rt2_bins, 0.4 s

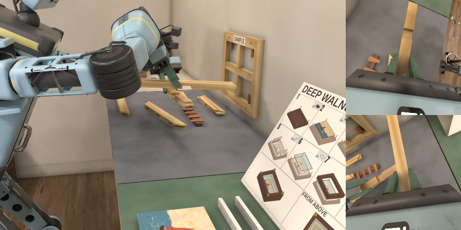R 541 -139 220, 53 -2 -85, -17 -98 -9, 27. L 559 40 150, 8 -62 -78, -99 -13 1, 27. Base. Camera 308 -1204 459, 20 93 -30, 98 -20 1

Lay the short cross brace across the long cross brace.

0 131 127 84 131 129 120 223 144 68 84 128 127 82 220 128 128 128
